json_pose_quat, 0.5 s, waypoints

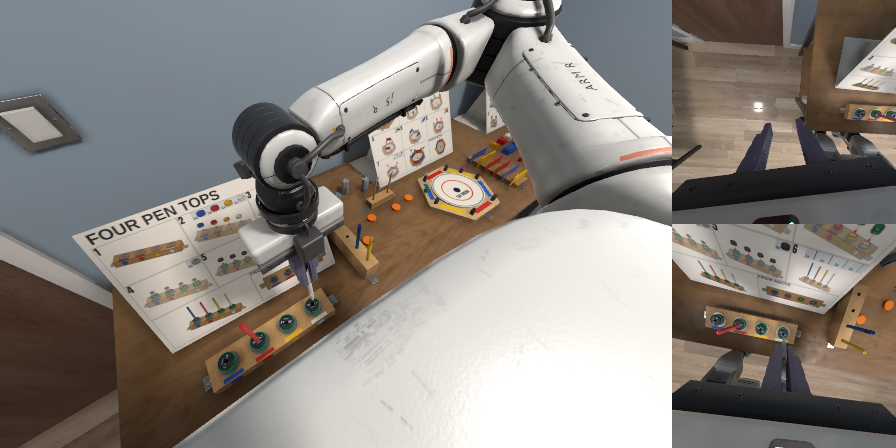R 316 -105 193, 0 -1 -100, 6 -100 1, 8. L 340 410 308, 0 0 -100, 20 -98 0, 44. Base. Head -34 51. Camera 133 -43 567, 52 -36 -77, -56 -83 0
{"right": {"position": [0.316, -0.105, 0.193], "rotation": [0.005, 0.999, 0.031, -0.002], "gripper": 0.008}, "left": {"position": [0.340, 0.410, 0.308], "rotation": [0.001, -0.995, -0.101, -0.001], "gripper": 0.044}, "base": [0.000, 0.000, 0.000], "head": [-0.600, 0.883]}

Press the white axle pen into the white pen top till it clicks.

{"right": {"position": [0.315, -0.103, 0.183], "rotation": [0.002, 0.999, 0.032, -0.002], "gripper": 0.000}, "head": [-0.598, 0.884]}
